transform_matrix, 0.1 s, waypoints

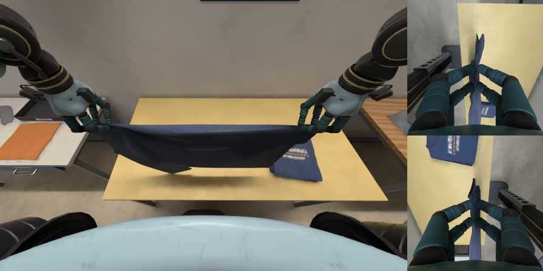R 354 -301 523, 1 0 -100, -100 0 -1, 2, tips 18 -10 129, 19 9 129, -19 8 129, -19 -10 130. L 355 290 523, 1 0 -100, 100 0 1, 2, tips 19 10 129, 19 -8 128, -19 -8 129, -19 8 129. Base. Head 0 57. Camera 123 0 831, 54 0 -84, 0 -100 0
right matrix: 0.002 -1.000 0.005 0.354 -1.000 -0.002 -0.003 -0.301 0.003 -0.005 -1.000 0.523; gripper: 0.002; thumb: 0.018 -0.010 0.129; index: 0.019 0.009 0.129; middle: -0.019 0.008 0.129; ring: -0.019 -0.010 0.130
left matrix: 0.002 1.000 0.007 0.355 1.000 -0.002 -0.001 0.290 -0.001 0.007 -1.000 0.523; gripper: 0.002; thumb: 0.019 0.010 0.129; index: 0.019 -0.008 0.128; middle: -0.019 -0.008 0.129; ring: -0.019 0.008 0.129
base: 0.000 0.000 0.000
head: -0.001 1.000

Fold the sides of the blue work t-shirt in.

right matrix: 0.002 -1.000 -0.003 0.326 -1.000 -0.002 -0.002 -0.301 0.002 0.003 -1.000 0.530; gripper: 0.000; thumb: 0.018 0.016 0.113; index: 0.019 -0.026 0.102; middle: -0.019 -0.028 0.101; ring: -0.019 0.027 0.101
left matrix: 0.002 1.000 0.002 0.328 1.000 -0.002 -0.001 0.291 -0.001 0.002 -1.000 0.530; gripper: 0.000; thumb: 0.019 -0.015 0.113; index: 0.019 0.027 0.102; middle: -0.019 0.027 0.103; ring: -0.019 -0.027 0.102
base: 0.000 0.001 0.000
head: -0.003 1.000
